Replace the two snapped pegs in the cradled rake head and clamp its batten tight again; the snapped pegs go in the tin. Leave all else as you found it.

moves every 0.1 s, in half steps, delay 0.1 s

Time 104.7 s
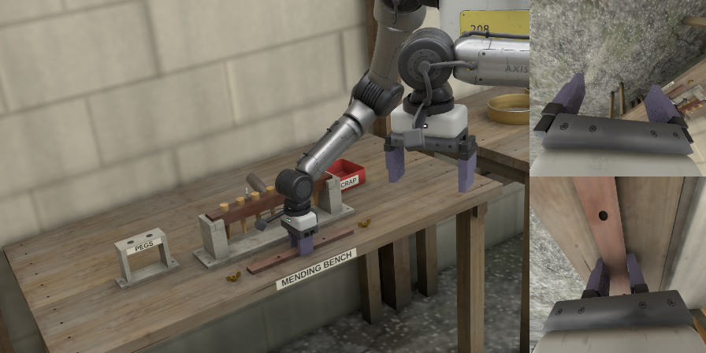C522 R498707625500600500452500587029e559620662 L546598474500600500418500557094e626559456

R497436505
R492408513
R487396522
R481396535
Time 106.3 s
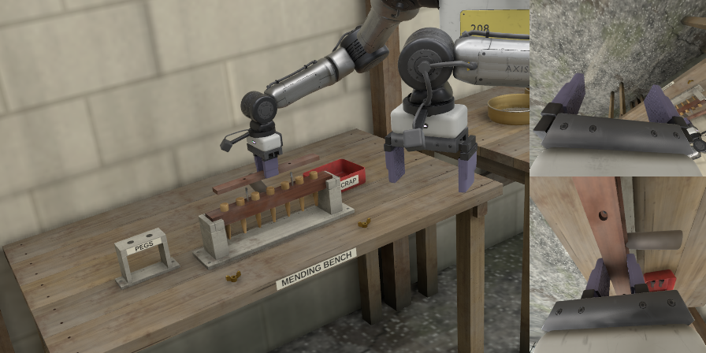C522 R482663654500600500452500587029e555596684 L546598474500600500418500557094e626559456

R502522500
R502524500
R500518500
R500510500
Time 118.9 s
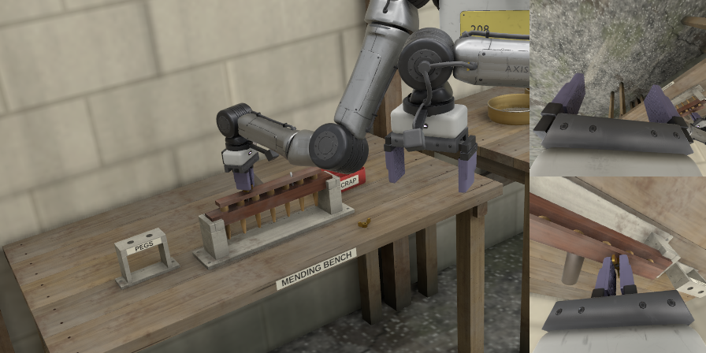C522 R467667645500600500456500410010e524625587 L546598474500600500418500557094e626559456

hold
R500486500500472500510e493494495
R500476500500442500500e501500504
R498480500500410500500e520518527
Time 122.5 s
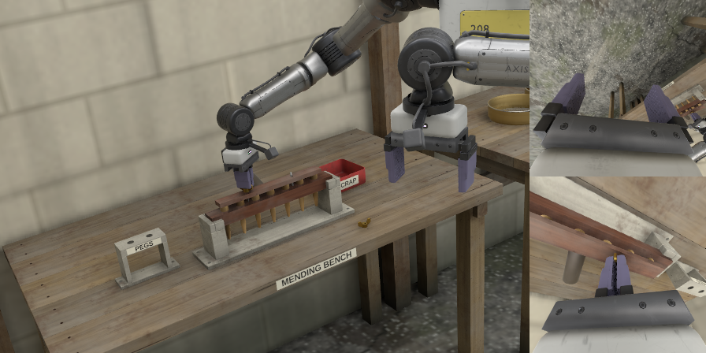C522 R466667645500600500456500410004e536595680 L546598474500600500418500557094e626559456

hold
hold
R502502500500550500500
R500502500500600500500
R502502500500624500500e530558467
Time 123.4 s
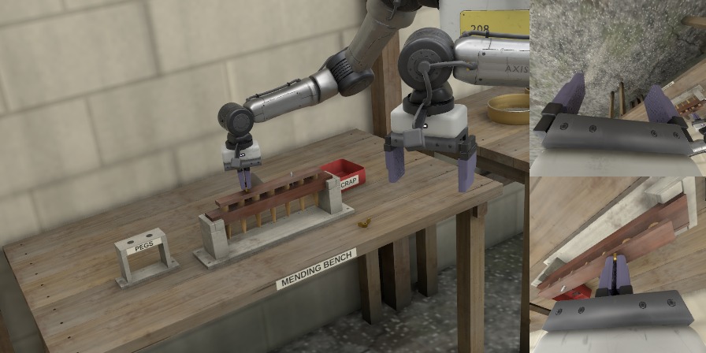C522 R467667646500600500400500500003e543607673 L546598474500600500418500557094e626559456

R500502498500628500500
R500504498500626500500
R500504498500628500500e512554428
R499502496500628500500
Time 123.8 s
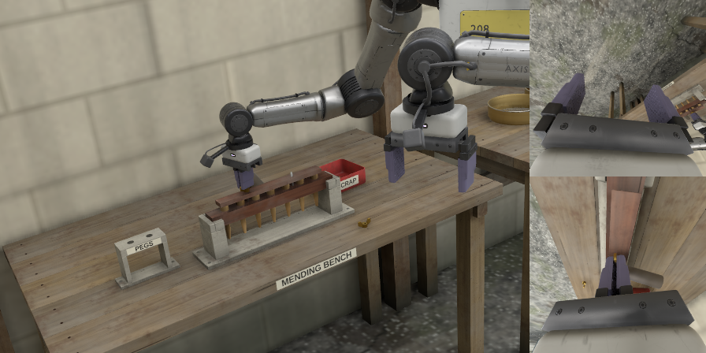C522 R467667646500600500438499578003e547619661 L546598474500600500418500557094e626559456

R499502496500626500500
R499502496500626500500
R498502498498628500500
R498502498498628500500
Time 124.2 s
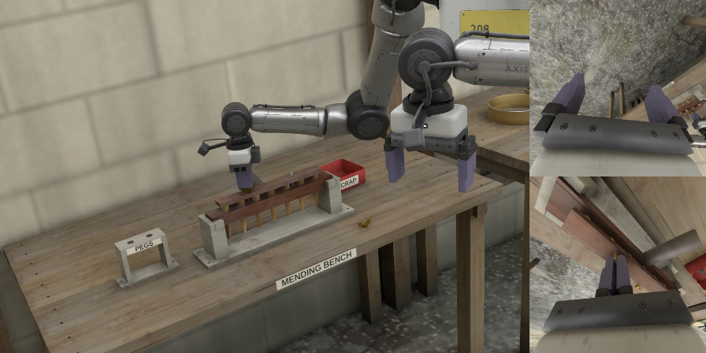C522 R467667646500600501522499597003e548628646 L546598474500600500418500557094e626559456

R498502498500626500500
R497502496500626500500
R497502496500628500500
R497502496500628500500
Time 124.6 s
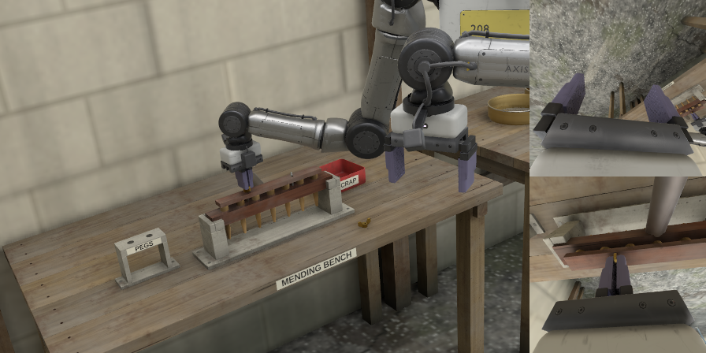C522 R467667646500600500590500543003e546633628 L546598474500600500418500557094e626559456

R498502498500628500500
R500502498500626502500
R500502498500626502500
R498502498500628500500
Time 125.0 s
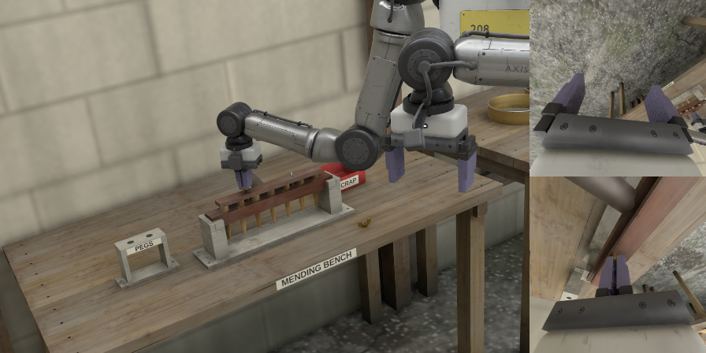C522 R467667646500600500590500457003e539634610 L546598474500600500418500557094e626559456

R498502498500628500500
R498502498500626500500
R500502498500626500510e452468436
R500502498500628500507
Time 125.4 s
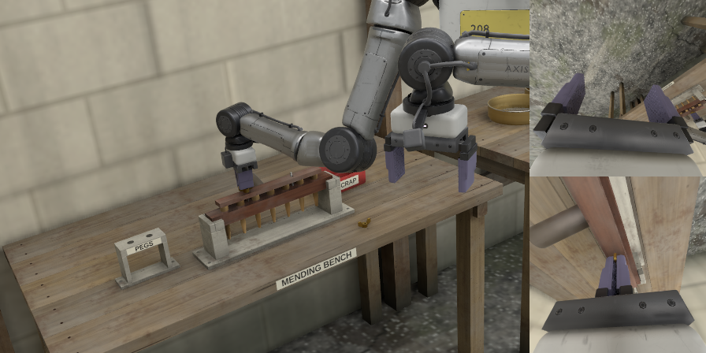C522 R467667646500600500522500403003e529629594 L546598474500600500418500557094e626559456

R500502498500620500500
R500502498500578500500
hold
R500502500500506500500
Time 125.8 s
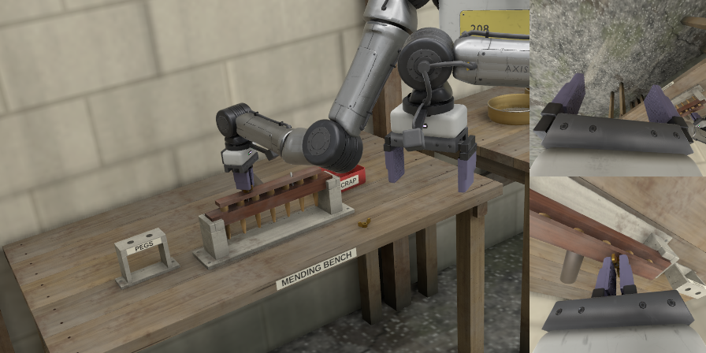C522 R467667645500600500456500410010e520622584 L546598474500600500418500557094e626559456

hold
hold
hold
R500486500500472500510e496498499
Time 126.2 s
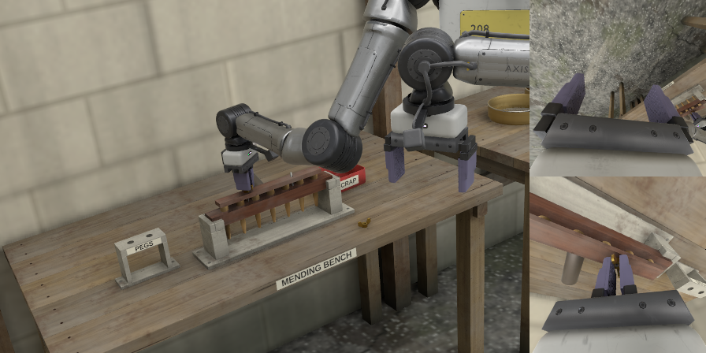C522 R467667645500600500456500410010e520622583 L546598474500600500418500557094e626559456

R500476502500442500500e503504506
R498480502500410500500e524520525
R500492502500388500500e543536546
R502500500500378500500e551540557
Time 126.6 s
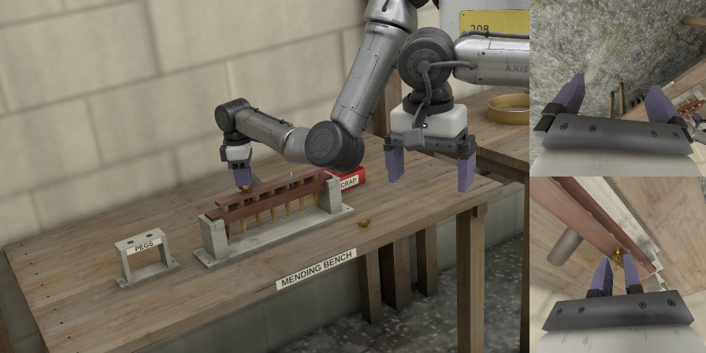C522 R466664646500600501501501400020e522624585 L546598474500600500418500557094e626559456

R502502500498376500500
R502502500498376500500
R500500500498376500500
R500500500500376500500
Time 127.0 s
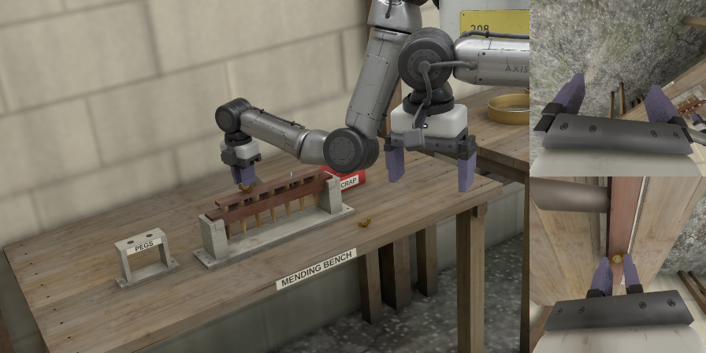C522 R467664645500600500579500438020e532631597 L546598474500600500418500557094e626559456

R500500502500376500500e542516583
R500500502498376500500e544510597
R500500502498376500500
R500500500498376500500
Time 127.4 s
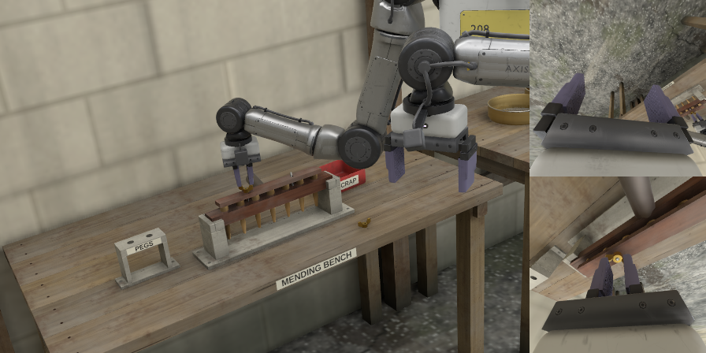C522 R467664645500600500598500522020e540634614 L546598474500600500418500557094e626559456

R500500500498376500500e527488593
R500500500498376500500
R500500502498376500500
R498500500498376502500
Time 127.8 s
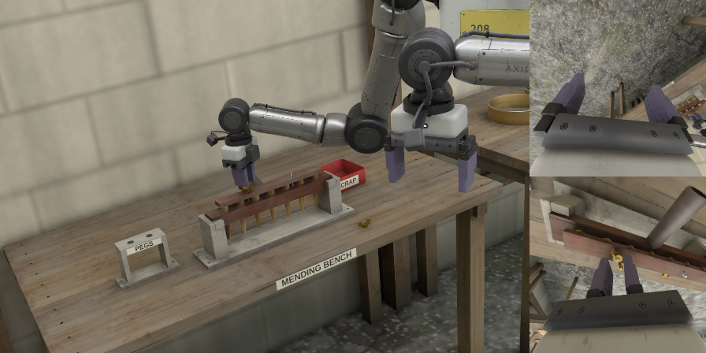C522 R467664645501600500544500590020e546632634 L546598474500600500418500557094e626559456

R498498502498376502500
R500498502500376500500
R500498500500376500500
R500500500498376500500
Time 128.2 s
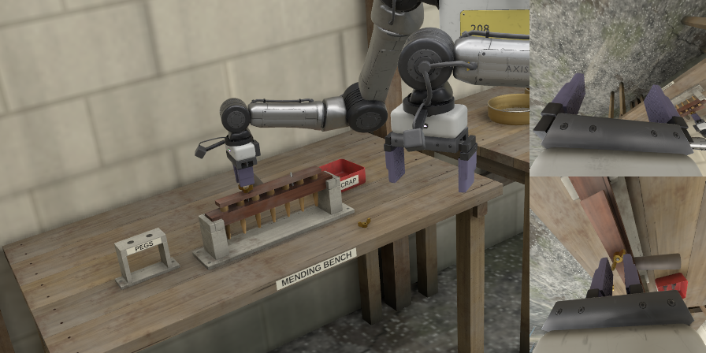C522 R467664645500600501458500591020e548625651 L546598474500600500418500557094e626559456

R500500500498378500500
R500500502500378500500e486450559
R498500500500376500500
R500500500498376500500
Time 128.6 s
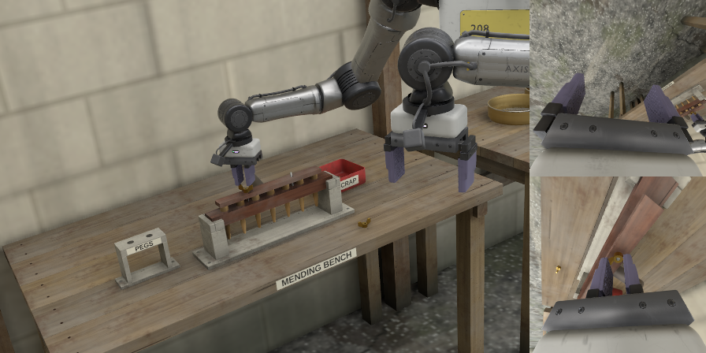C522 R467664645500600501403500525020e546615666 L546598474500600500418500557094e626559456

R500498500498376500500
R500498500500376500500e476446542
R500500500500380500500e476454532
R500510500498398500500e484472516
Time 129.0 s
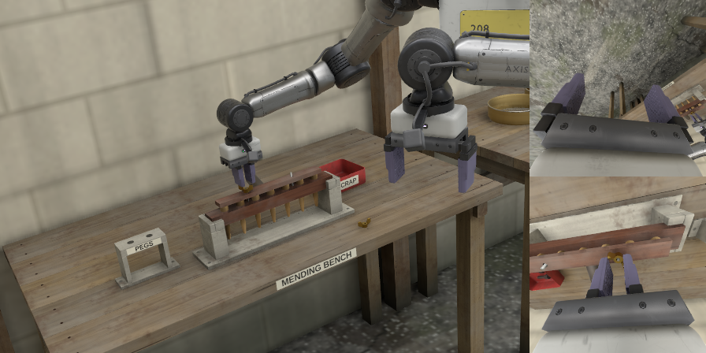C522 R467664645500600501419500441020e541603676 L546598474500600500418500557094e626559456

R500516502498420500480e489482508
R500516500500454500500
R500510500
hold
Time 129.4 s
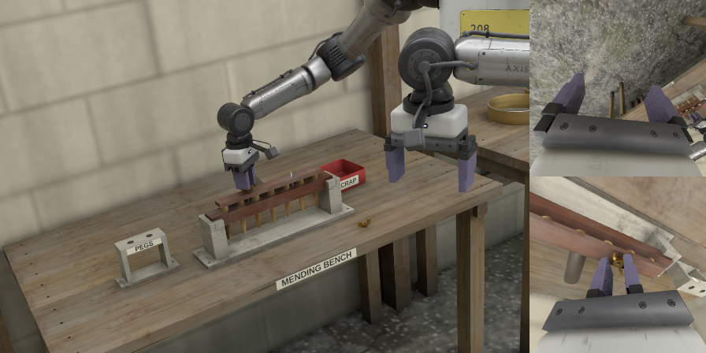C522 R467667645500600500456500410020e538598678 L546598474500600500418500557094e626559456

hold
hold
hold
hold
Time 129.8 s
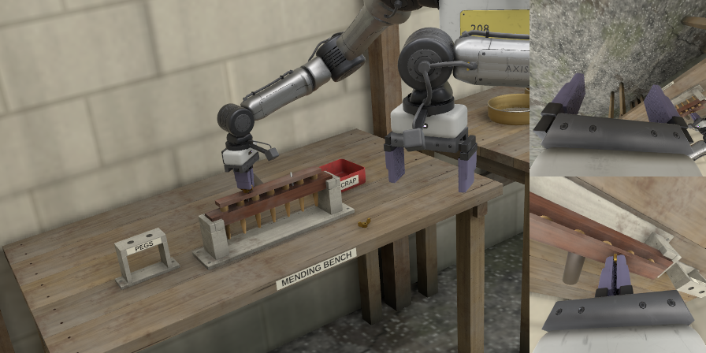C522 R467667645500600500456500410003e538598678 L546598474500600500418500557094e626559456

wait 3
R500500502
hold
hold
R500500502500550500500
R500500502500598500500
R500500500500624500500e529558462
R498500500500624500500
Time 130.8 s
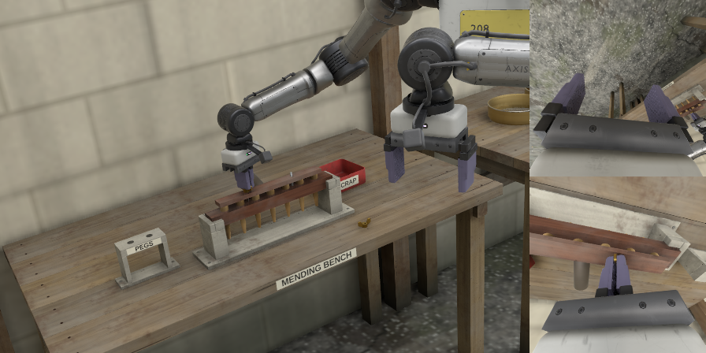C522 R467667646500600500429500430003e540602676 L546598474500600500418500557094e626559456

R498500500500624500500
R498500500500624500500e523558446
R498500500500626500500
R498500500500626500500
